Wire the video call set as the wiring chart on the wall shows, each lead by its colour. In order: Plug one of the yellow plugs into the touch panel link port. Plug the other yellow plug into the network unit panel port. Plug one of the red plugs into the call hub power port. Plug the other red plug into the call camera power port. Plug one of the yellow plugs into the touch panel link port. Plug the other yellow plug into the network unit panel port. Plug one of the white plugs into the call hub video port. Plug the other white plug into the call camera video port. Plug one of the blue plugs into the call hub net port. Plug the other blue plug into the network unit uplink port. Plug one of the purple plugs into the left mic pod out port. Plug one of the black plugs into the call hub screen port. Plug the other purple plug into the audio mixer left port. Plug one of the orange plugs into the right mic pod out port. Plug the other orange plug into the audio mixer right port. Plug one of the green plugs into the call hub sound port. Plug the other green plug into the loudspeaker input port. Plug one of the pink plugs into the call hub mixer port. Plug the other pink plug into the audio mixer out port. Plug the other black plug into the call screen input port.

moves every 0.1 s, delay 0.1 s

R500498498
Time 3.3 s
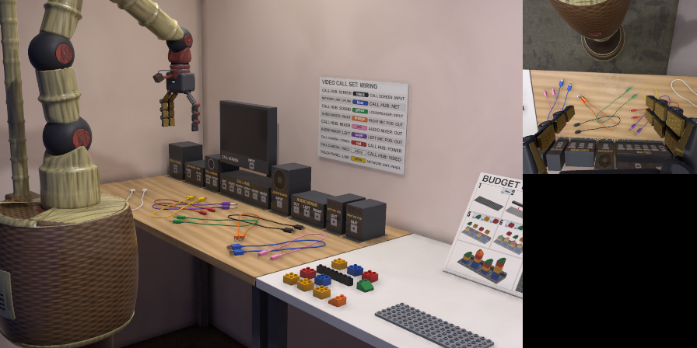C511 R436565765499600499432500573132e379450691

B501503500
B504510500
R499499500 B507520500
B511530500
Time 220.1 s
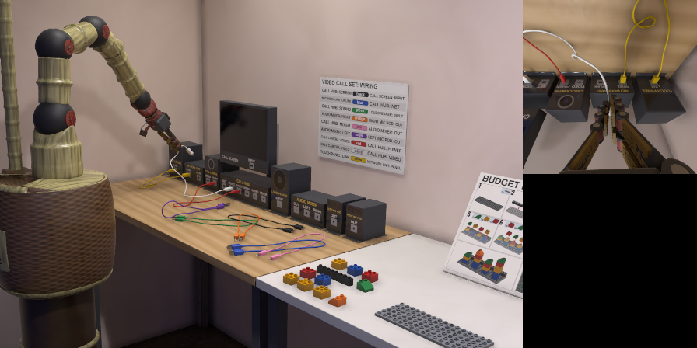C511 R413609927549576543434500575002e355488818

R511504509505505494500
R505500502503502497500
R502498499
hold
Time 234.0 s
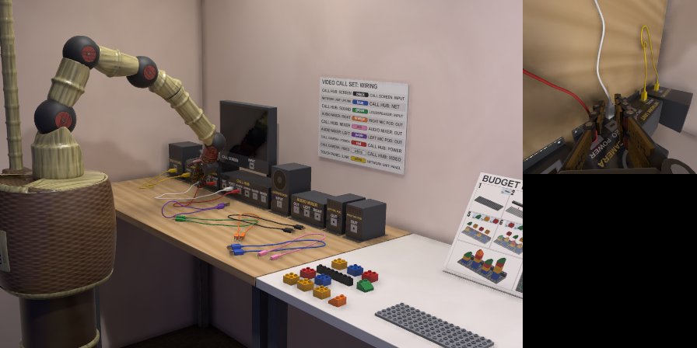C511 R434641909469571564455430556020e397522812

R508498507
R506497503
R505496502
hold
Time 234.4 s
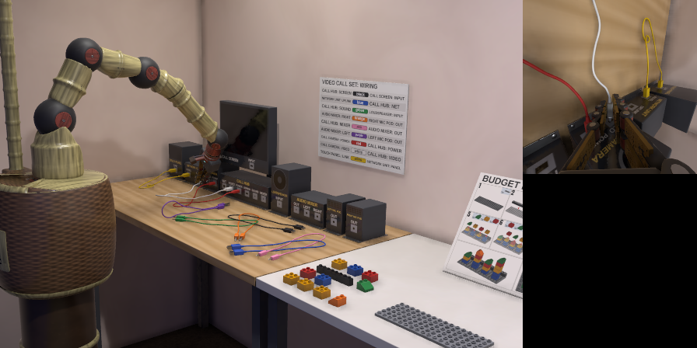C511 R436641912469574560454433559011e398523815

hold
R501496499
R498496497
R497495496
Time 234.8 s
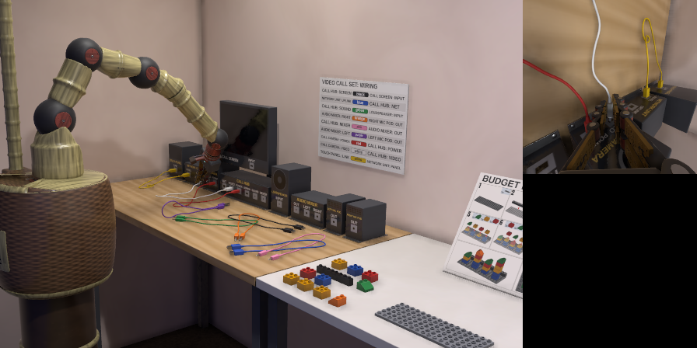C511 R436641912470574561454433559011e398523815

hold
R500496498
R502498500
R505498502
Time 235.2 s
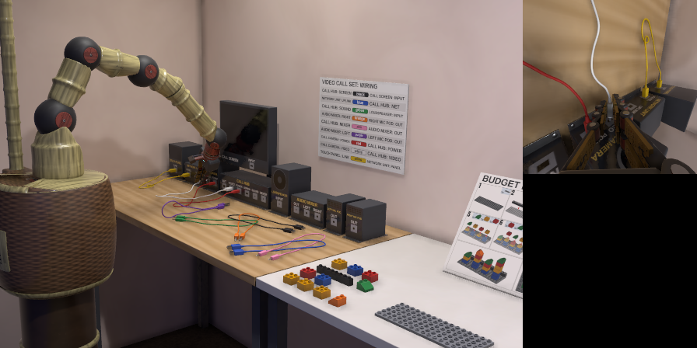C511 R436640911470573561454433558011e397521814

R505498503
hold
hold
R507498504
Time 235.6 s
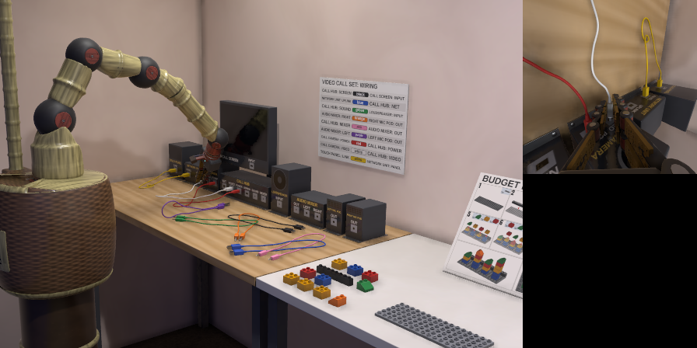C511 R437640912470574560454433559011e398522815

R509498506
R510498507
R509498507
R506498504
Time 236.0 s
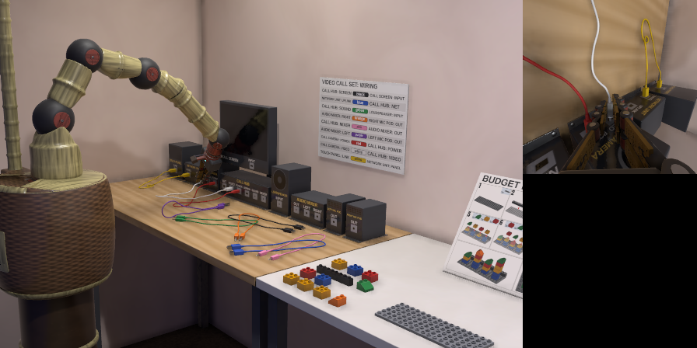C511 R437640912468573560454433558011e400524815

R503498502
R502498501
hold
hold
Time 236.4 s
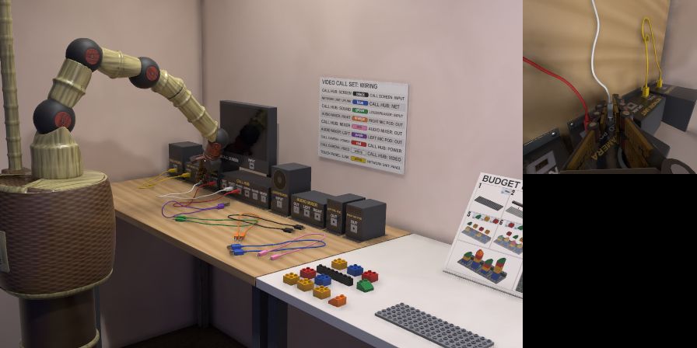C511 R437640912469573561454433558011e399523815

R504497502
R505497503
R505498503502503498500
R504498503503504496500
R505498503
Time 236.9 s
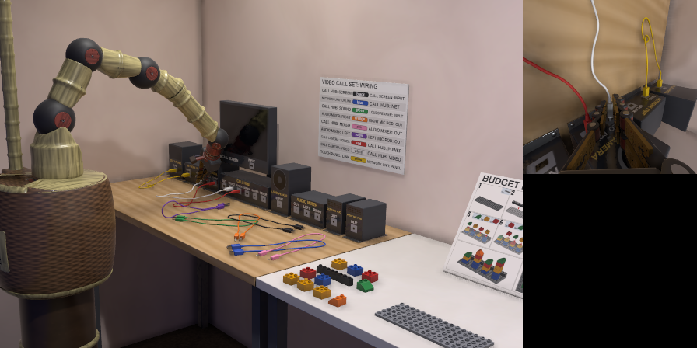C511 R437640912470573561454433558011e398523815

hold
Re499505500
hold
hold
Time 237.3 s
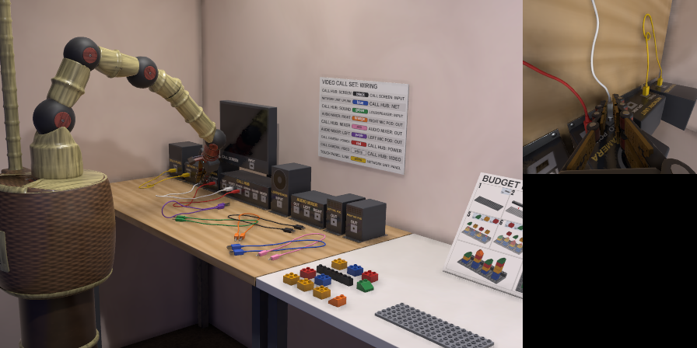C511 R436641912473573563454433558011e397523814

R507498505
R510498507
R512498509
R514498510
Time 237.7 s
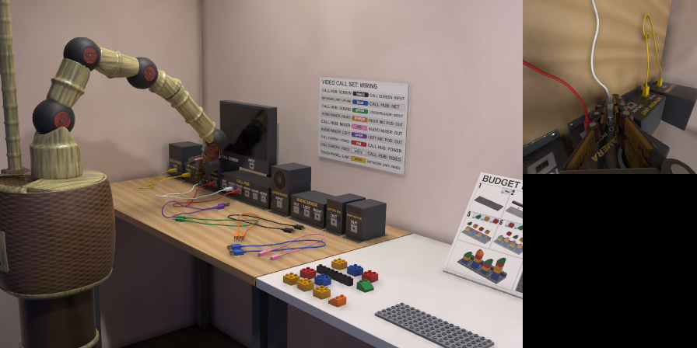C511 R436641912472573562454433558011e398523814

R515497510501503498500
R514497509
R510496505
R507496502
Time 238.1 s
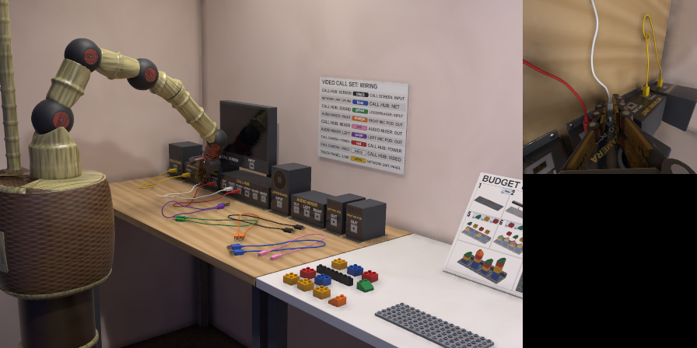C511 R436641913471573562454433558011e399525815

R506496501
hold
hold
R508496502
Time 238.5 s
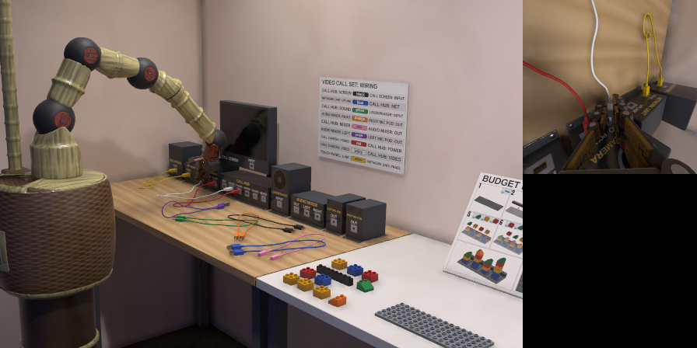C511 R436641913472573563454433558011e398523814

R508495503500501499500
R509494502499498501500
R510494502497496503500
R510494502498498502500
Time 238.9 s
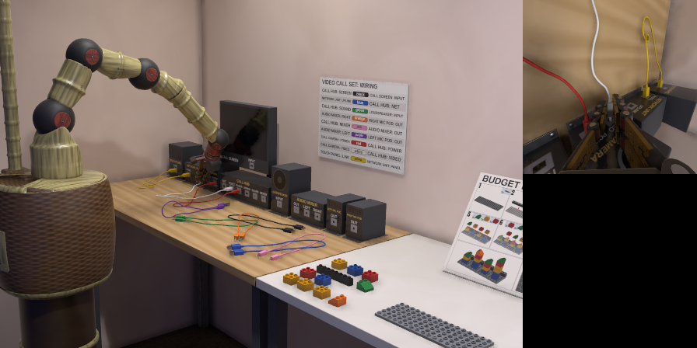C511 R437641912468574560454433558011e399524815

hold
hold
hold
hold
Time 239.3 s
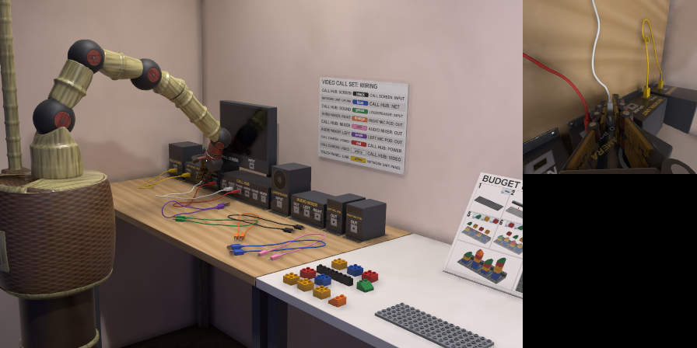C511 R437641912467574558454433559011e400524816

R510494505
R513494507
R515494509
R517494510
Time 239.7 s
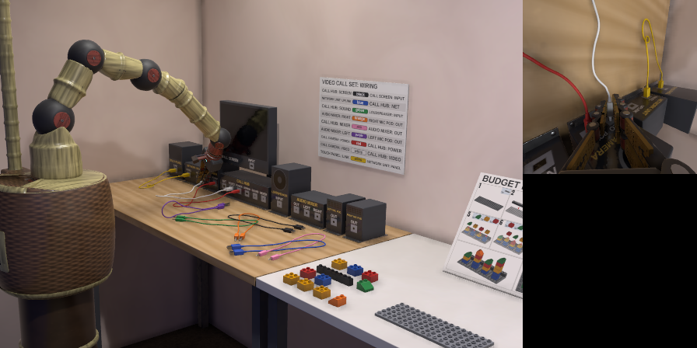C511 R437641912467574558454433559011e400525816

hold
hold
R500498498499498502500
R499496497499498503500
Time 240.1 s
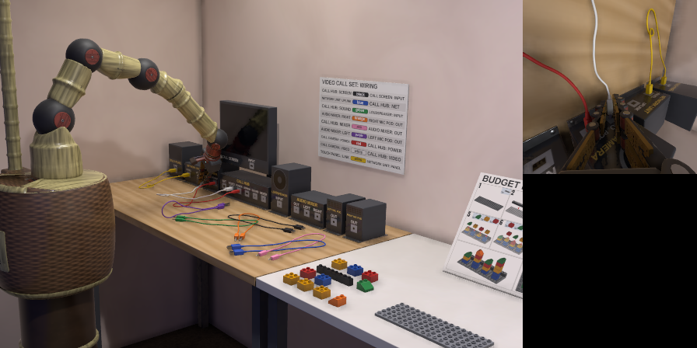C511 R438642913472575560454434559011e399524816

hold
R499497498499498502500
hold
hold
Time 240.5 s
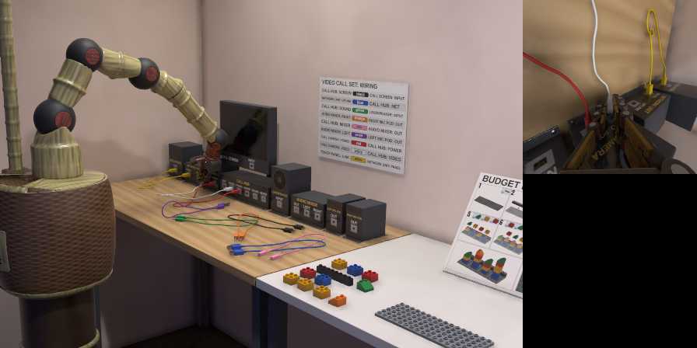C511 R438642913473575560453435560011e398524815

hold
hold
hold
hold
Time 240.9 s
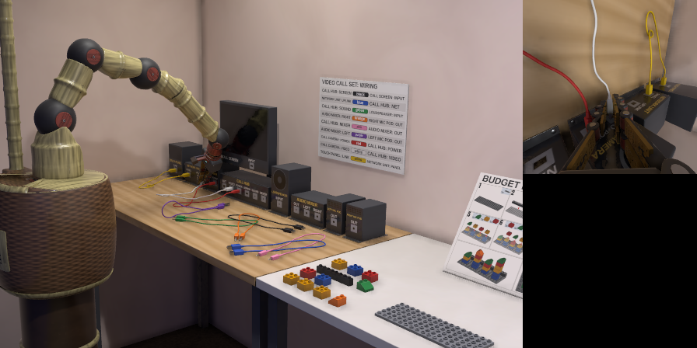C511 R438642913471575560453435560011e399523816

hold
hold
hold
R491497492
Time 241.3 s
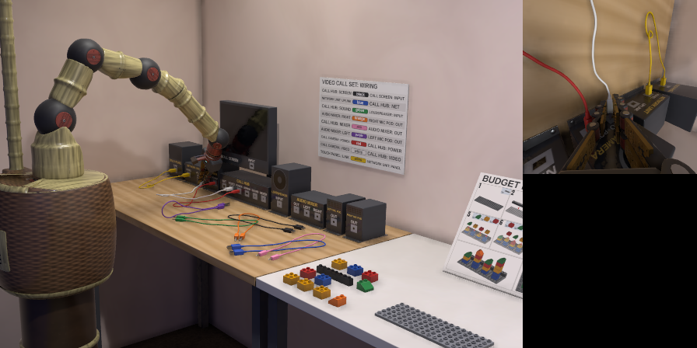C511 R438642913471575560453435560011e399523816

R481494486499498499500
R476484487494493494500
R476473493488488489500
R475465497484484485500
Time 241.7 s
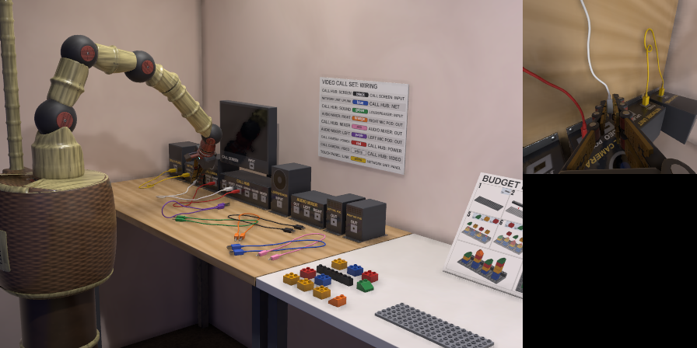C511 R431637909472580554446441559011e394517814

R472463498483481482500
R471462495487477481500
R470464491491473483500
R471470487495470488500
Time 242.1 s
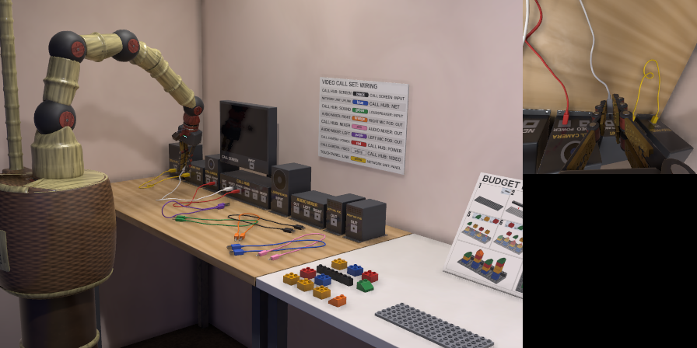C511 R419623907483594529417471547011e381500816

R473475486498468492500
R473478485500467494500
R473478485501466495500
R473478485502466495500
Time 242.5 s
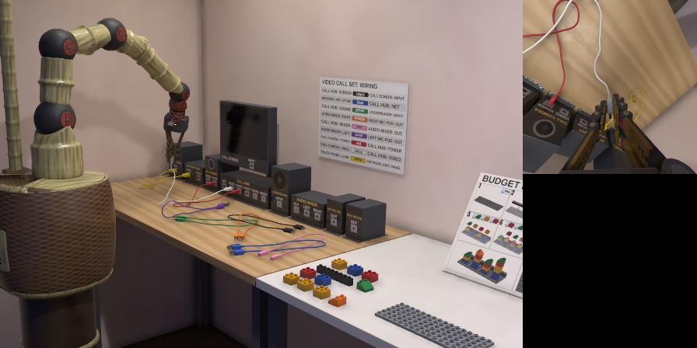C511 R407613901484597520401483503011e371491812

R473477484502467495500
R473478484503467496500
R472478484504466496500
R473478484504466497500
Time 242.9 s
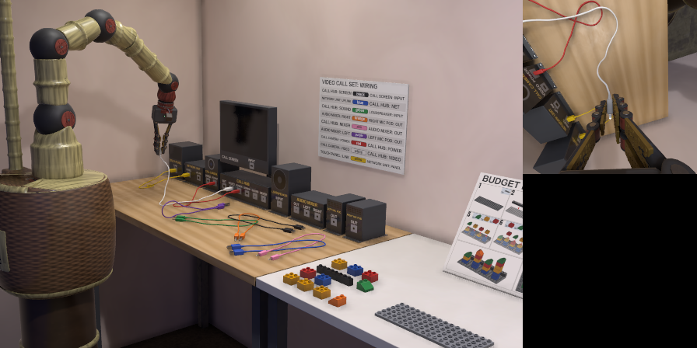C511 R394603894482597516415493448011e362482803

R473478485504467498500
R472481485505467499500
R471483484505466501500
R469486485504466503500
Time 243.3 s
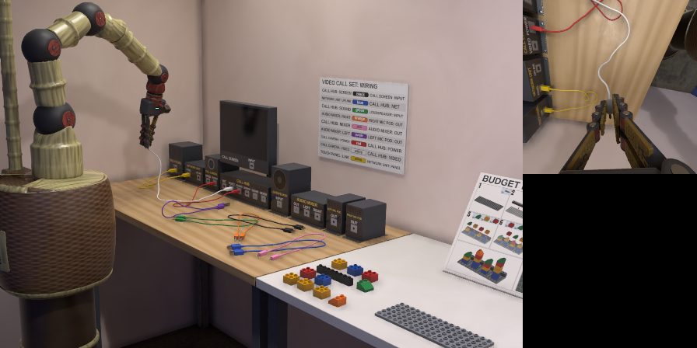C511 R383595888478596514444499417011e358478798

R467489486502466505500
R465491486501466506500
R465492487501467507500
R465492487500467507500
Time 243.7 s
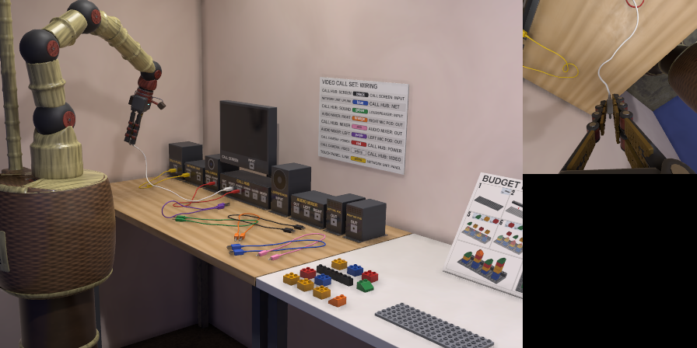C511 R369591882467594503492500400011e355477796

R466492487499467506500
R469493488499471506500
R473494490499476505500
R480495492499482504500
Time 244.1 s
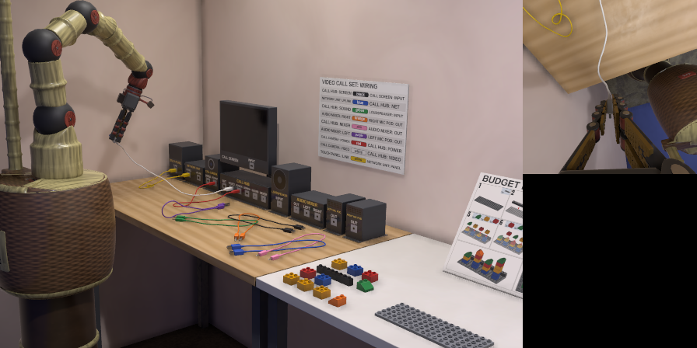C511 R354588877461591483540500408011e351477800

R487495494499487503500
R493497496
hold
hold
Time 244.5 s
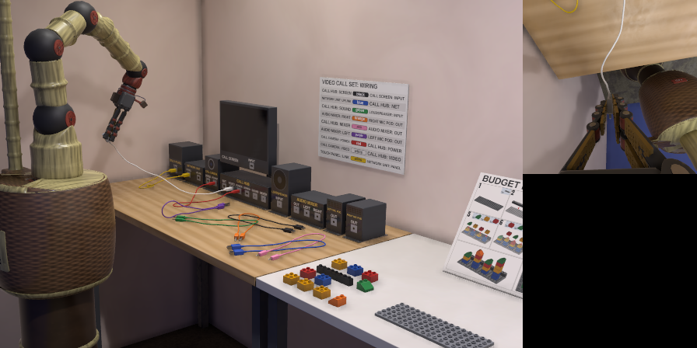C511 R351588876461590478550500414011e351477802

hold
hold
hold
hold
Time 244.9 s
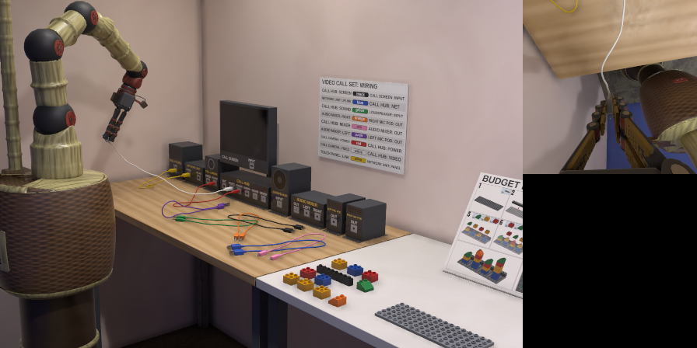C511 R351588876461589478550501413011e351477802

hold
hold
hold
hold
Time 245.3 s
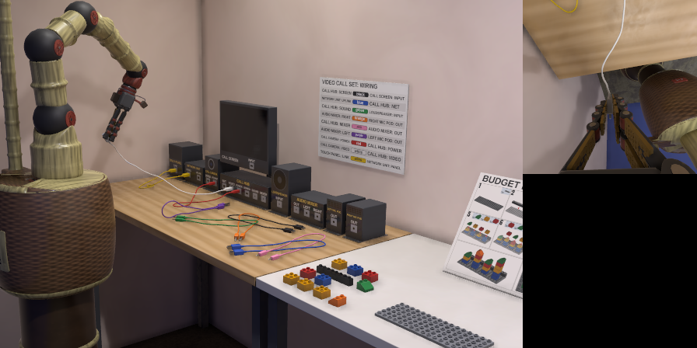C511 R351588876461589478550501413011e351477802

hold
hold
R500498499500499500500
Re499509500
